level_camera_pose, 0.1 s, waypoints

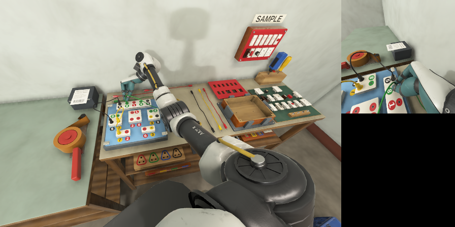R -217 494 512, -21 80 -56, -93 2 37, 0, tips 17 36 126, 17 52 126, 7 44 65, -10 42 58, -21 41 53. Base. Head -38 46. Camera 578, 4 77 64, 100 -5 0
R446623378479580444407502537000t500500500i500500500m500500500r500500500l500500500 B500500500 E500500

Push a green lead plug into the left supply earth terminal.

Rt499512497i501494498m500500501r500500501 E501500
